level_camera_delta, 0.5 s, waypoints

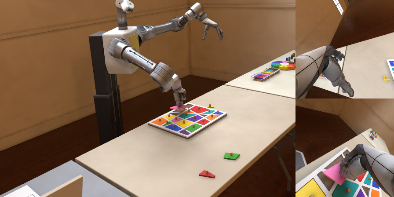R 162 811 1992, 0 100 -1, 46 0 89, 6, tips 16 37 134, 26 59 135, 6 59 135, -11 45 67. L 432 416 2221, 0 100 0, -97 0 24, 104, tips 9 10 133, 25 -112 135, 7 -113 135, -11 -113 131. Base. Camera 892, -2 35 93, 100 7 0

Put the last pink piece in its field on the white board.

R512523540500477501494t500502499i499499499m500498499r500500501 L500500501500500500500 B500500500
